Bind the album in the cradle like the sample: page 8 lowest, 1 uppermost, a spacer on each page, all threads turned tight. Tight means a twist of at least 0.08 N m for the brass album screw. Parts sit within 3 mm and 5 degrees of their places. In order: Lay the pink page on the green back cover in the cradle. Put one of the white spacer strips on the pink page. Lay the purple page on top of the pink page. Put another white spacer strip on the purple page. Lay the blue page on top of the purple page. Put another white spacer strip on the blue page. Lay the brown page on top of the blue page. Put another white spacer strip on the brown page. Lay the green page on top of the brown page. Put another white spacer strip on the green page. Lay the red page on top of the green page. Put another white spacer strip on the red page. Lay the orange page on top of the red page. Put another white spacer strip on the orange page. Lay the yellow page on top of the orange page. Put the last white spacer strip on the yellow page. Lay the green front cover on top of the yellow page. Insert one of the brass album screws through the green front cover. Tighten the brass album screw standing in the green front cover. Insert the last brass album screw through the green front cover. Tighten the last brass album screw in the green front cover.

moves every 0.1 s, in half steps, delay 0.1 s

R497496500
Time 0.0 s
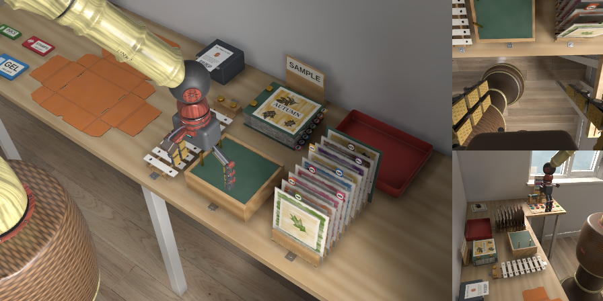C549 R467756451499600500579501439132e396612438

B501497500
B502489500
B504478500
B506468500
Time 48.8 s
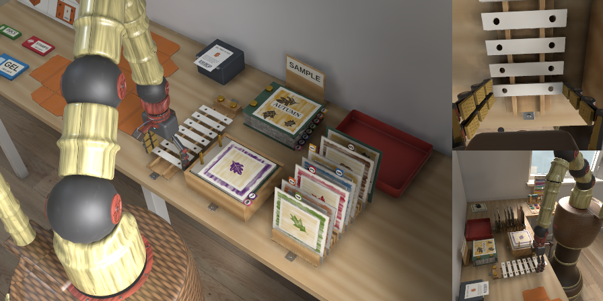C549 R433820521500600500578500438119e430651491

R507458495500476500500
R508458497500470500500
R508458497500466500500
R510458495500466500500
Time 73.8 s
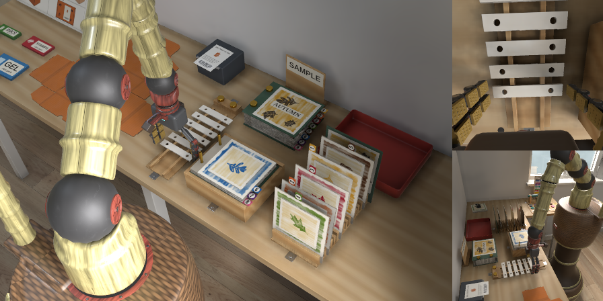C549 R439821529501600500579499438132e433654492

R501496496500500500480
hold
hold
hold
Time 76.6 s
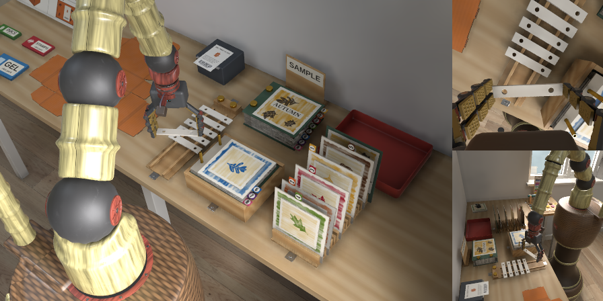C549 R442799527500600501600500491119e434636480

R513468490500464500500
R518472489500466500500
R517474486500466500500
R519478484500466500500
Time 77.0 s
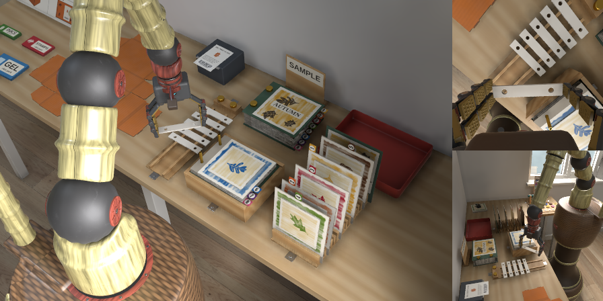C549 R445793525500600500598500519119e436631476

R520482483500468500500
R524488484500470500500
R524490484498470499500
R527494481498468499500
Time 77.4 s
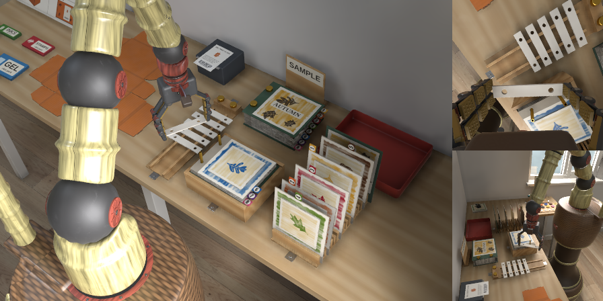C549 R450789522500600501590500543119e438629472

R530496478500468500500
R531498476500468500500
R531498476500468500500
R532500478500468500500
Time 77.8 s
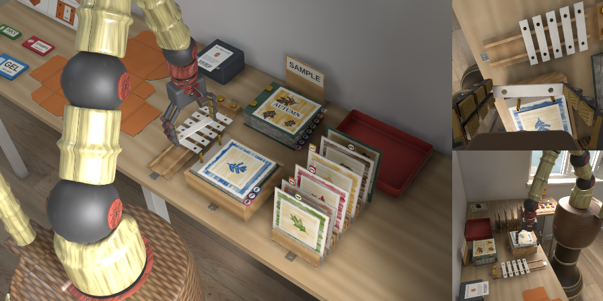C549 R456789518500600500577500564119e442628470

R531506479500472500500
R523514483498482499500
R516518487
R509512492501498498500
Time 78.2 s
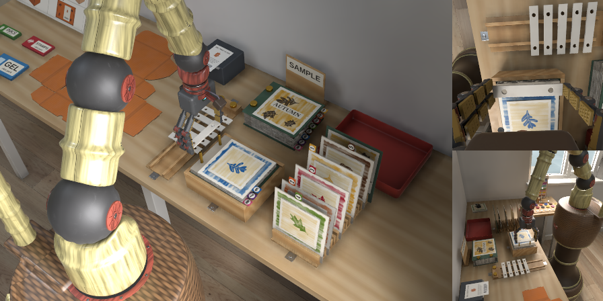C549 R462791514499600499563501578119e447629470

hold
hold
hold
hold
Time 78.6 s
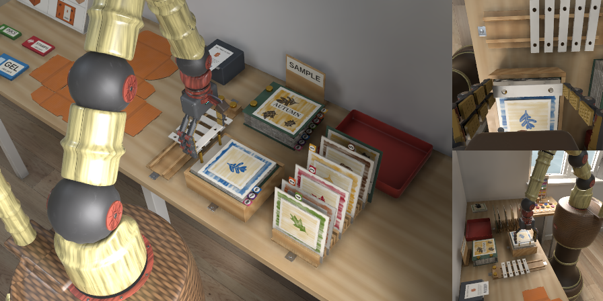C549 R463793513500600500562500579119e447630471

hold
R509500489
R517504483
R515506486
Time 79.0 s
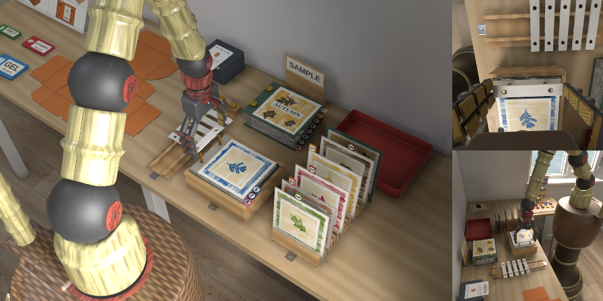C549 R464794512500600500562500579119e448630470

R505506494
R500508497
R498510499
R500506497
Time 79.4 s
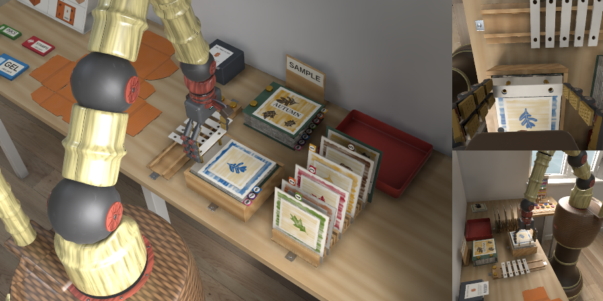C549 R465796511500600500562500579119e450631471

hold
hold
hold
hold
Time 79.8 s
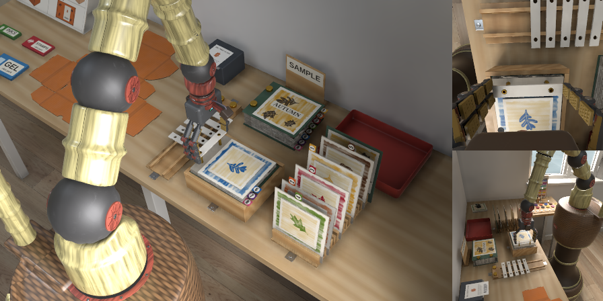C549 R465797511500600500562500579119e450632472

hold
R500512497
R500528497
R500536497
R500532497500500500510
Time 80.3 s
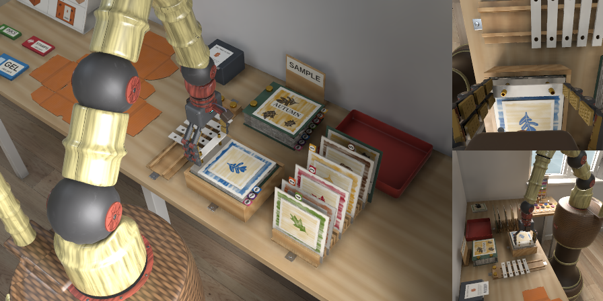C549 R465800511500600500562500579119e451634474

R500518497500500500509
hold
hold
hold
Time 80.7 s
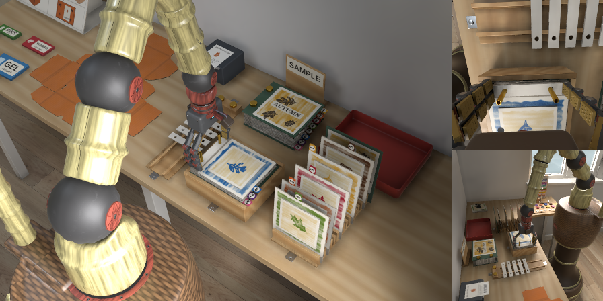C549 R465805511500600499562500578124e452638477

hold
hold
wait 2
R501496496
hold
